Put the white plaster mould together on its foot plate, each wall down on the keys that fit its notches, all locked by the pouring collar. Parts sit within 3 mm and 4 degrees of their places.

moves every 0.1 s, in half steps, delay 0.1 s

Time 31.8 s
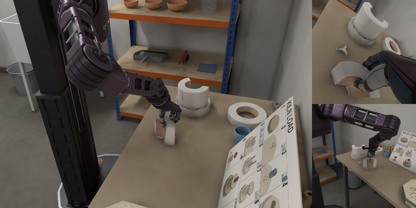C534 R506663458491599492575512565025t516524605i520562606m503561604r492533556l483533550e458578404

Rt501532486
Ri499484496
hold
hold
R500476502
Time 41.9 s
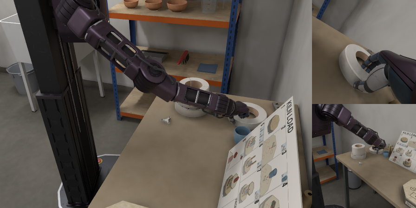C534 R577675477524596518576471558028t515521606i520562605m503561605r492533556l482533551e491610450

hold
hold
R498474502
R495444503
R493404503500496498500e495438414
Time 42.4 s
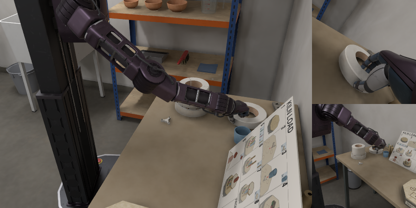C534 R576673477523596518576471558028t515521606i520562605m503561605r492533556l482533551e491609449

R482378507500492498500
R467366512500488498500
R448372519502486500500
R426392527502486500500
R406412536502486500500
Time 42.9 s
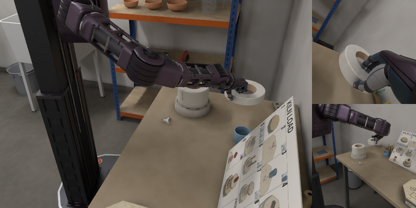C534 R569645480522596519571471564028t515521606i520562605m503561605r492533556l482533551e489590428

R389442543500486498500
R378468547500484498500
R371488550502484500500
R375500549502486500500
R388510545502488500500
